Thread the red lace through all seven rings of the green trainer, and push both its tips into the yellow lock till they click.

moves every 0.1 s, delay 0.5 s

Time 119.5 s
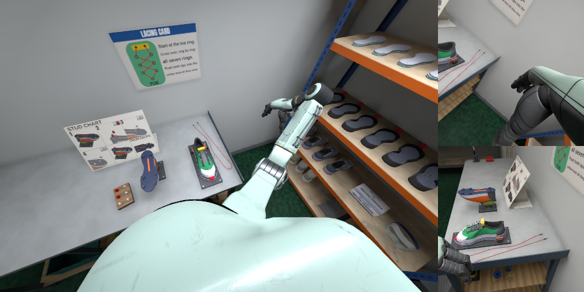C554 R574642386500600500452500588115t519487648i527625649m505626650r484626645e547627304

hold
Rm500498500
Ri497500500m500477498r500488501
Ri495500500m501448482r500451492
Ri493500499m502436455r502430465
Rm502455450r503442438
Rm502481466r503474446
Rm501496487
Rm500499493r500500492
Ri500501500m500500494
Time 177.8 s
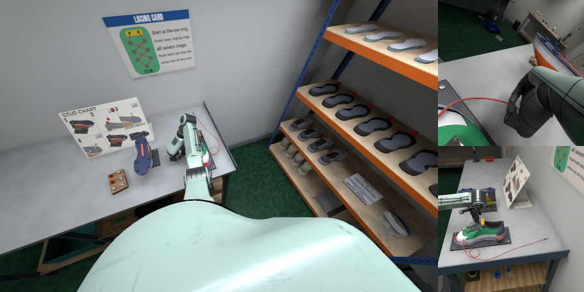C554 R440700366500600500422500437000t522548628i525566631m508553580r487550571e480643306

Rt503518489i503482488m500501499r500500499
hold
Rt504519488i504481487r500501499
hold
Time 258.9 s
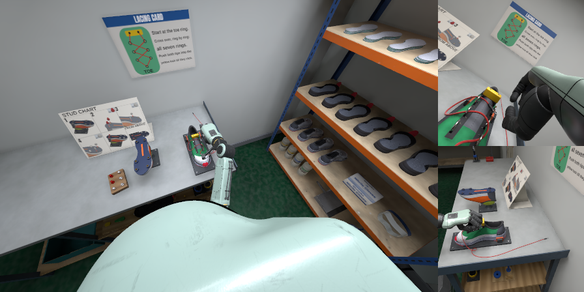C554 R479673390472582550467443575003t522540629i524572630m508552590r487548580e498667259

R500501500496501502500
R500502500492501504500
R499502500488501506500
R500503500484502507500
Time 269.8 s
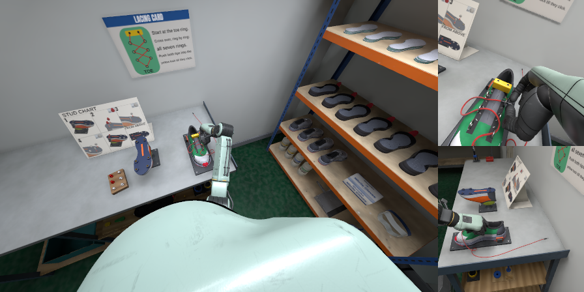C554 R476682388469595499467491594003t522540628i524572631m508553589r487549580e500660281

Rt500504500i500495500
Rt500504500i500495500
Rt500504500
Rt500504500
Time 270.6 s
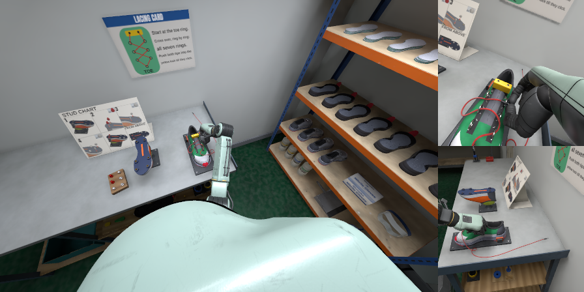C554 R476682388469595499467491594000t522547629i525564631m508553589r487549580e500660281

Rt503520487i504479485m500500496r500500497
R501499500502501495500m500500496r500500497
R502499501504502489500m500500496r500500497
R509497504504502489500m500500496r500501497
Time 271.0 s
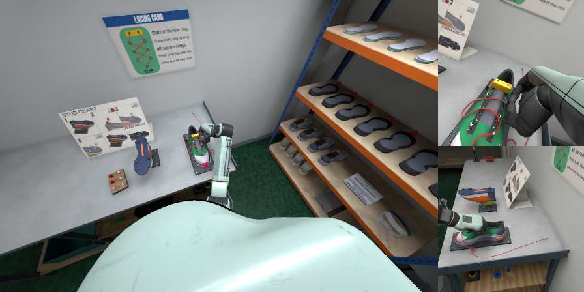C554 R476682388469595499467491594000t522548629i526563631m508553587r487549577e500660281

R518494507503502492500
R524482507505502488500m500500497r500501497
R527468506508503480500
R527458504511504474500m500501498r500501498
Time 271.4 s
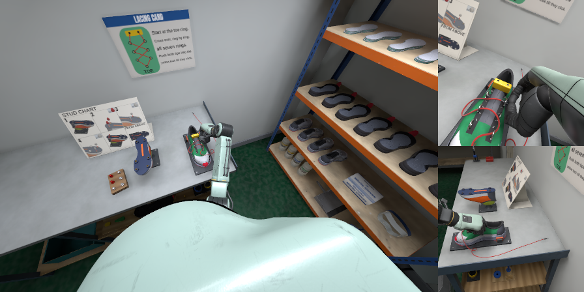C554 R477682388474597501468490594000t522548629i525563631m508553582r487549573e498661280

R526455503511505471500
R528455504511505470500r499502499
R531454505511505471500
R536453507509504477500
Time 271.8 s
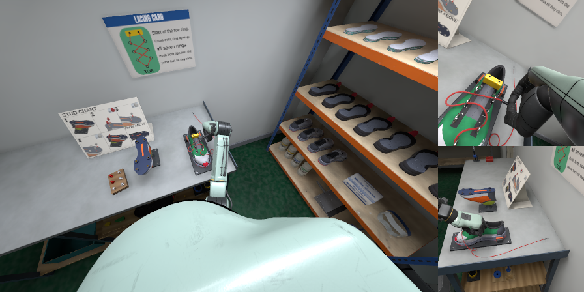C554 R486677391493599509469489595000t522548629i525563631m508553577r487550569e498660282

R540453508506502484500
R529468506503501491500
R511487502
hold
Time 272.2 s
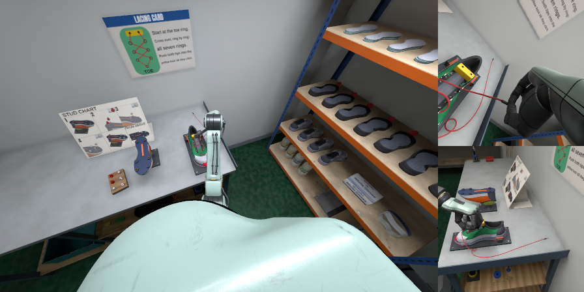C554 R501657394535590524471486595000t522548629i525563631m508554576r486552568e495659284

R499500500500501499500
hold
hold
hold
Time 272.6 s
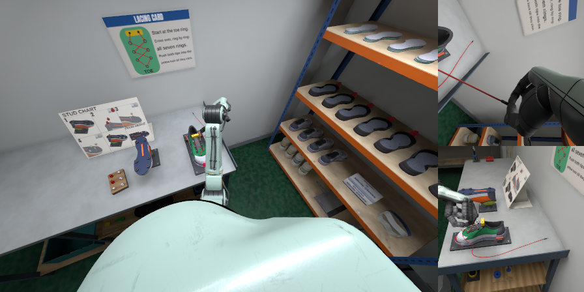C554 R515640396553580530471484594000t522548629i525563631m508554576r486552567e496656290

R504494501500499500500
R508487502499498500500
R512482503
R514481503499498501500
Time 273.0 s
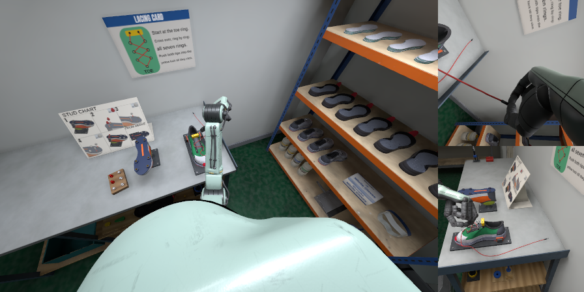C554 R515640396554579529471485595000t522548629i525563631m508554576r486552567e496656290

R513482503
R508487502499498501500
R494495499498496501500
R480500496497494501500
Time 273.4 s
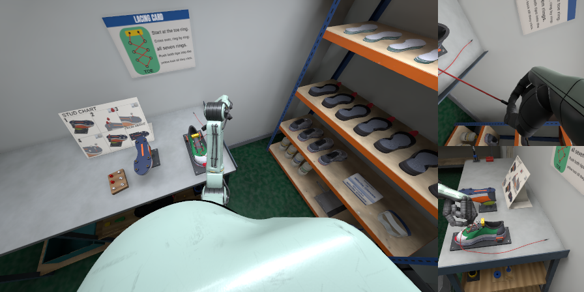C554 R517636397553579529470485594000t522548629i525563631m508554576r486552567e498653294

R468503494495492502500
R462504493494490502500
R451506491493487503500
R442508489492485504500
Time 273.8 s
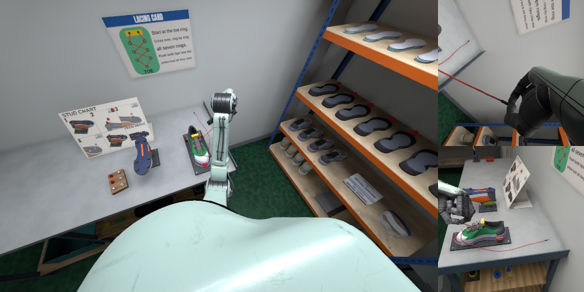C554 R521630398551581530467486593000t522548629i525563631m508554576r486552567e500650298

R437509488491483504500
R436510488491483505500t504520487
R437513488490483505500
R439516489490482505500
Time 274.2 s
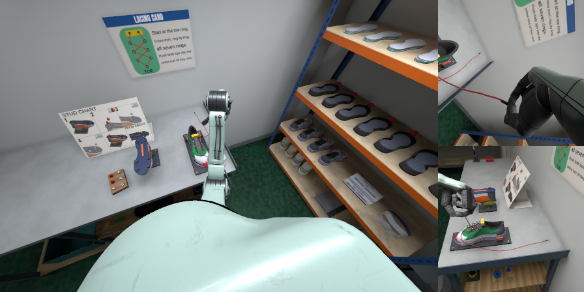C554 R506632395545584530454492589000t522548629i525563631m508554576r486552567e496650299

R441523491490481505500
R444531492490481505500
R451540494490481506500
R458548495490482506500
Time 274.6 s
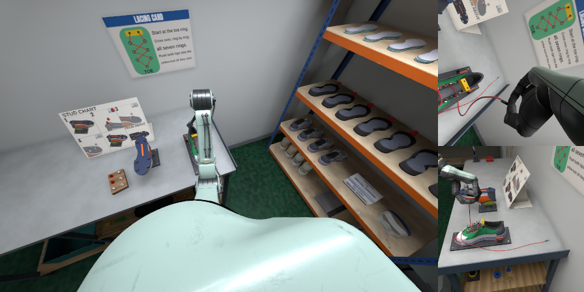C554 R478636390532590529434500575000t522548629i525563631m508554576r486552567e488649300

R466556497491482505500
R473560499492483505500
R480560501492485505500
R484559502493486505500
